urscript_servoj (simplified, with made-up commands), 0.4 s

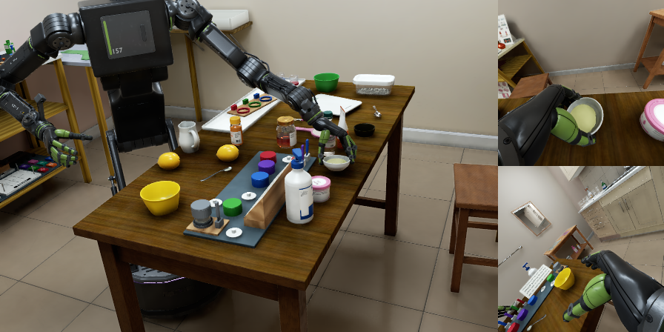R joints -36 52 0 124 -17 0 139, 377 -225 912, 41 87 -26, 90 -43 -1, 96, tips 15 -12 123, 21 106 124, 4 106 125, -13 107 122, -28 104 102. L joints 35 34 -14 56 11 -52 75, 624 506 796, 38 -17 -91, -40 -92 1, 75, tips 15 -4 126, 21 -96 127, 4 -92 125, -12 -93 122, -27 -92 108. Torso joints 439. Base. Camera 1904 -155 1514, -86 25 -45, 32 94 -9
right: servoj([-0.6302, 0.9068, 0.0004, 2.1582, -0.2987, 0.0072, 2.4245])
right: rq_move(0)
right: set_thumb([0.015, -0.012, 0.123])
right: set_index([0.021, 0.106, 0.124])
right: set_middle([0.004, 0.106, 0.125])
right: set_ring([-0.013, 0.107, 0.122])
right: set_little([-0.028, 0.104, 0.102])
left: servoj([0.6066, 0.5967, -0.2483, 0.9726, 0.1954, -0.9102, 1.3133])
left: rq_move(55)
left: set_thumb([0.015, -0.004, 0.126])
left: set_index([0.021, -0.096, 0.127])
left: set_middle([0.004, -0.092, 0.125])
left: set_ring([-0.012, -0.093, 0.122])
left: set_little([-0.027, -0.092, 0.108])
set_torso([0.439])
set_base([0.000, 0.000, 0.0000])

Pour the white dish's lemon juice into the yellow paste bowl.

left: servoj([0.5933, 0.6741, -0.2313, 1.1300, 0.3507, -1.0007, 1.1562])
left: rq_move(95)
left: set_thumb([0.017, -0.033, 0.125])
left: set_index([0.020, -0.080, 0.129])
left: set_middle([0.004, -0.078, 0.125])
left: set_ring([-0.012, -0.092, 0.122])
left: set_little([-0.027, -0.093, 0.108])
